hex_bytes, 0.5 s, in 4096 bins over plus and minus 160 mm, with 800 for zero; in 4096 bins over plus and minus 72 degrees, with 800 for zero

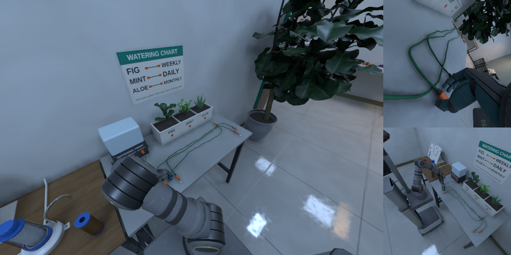R -145 673 355, 13 98 -14, 81 -2 58, 28, tips 13 19 104, 18 60 105, 3 59 105. Base. Camera 689, 0 63 77, 100 0 0

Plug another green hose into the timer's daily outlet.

80480480E800800800C6280083D8007FE7BB7FE8007CC800800800800
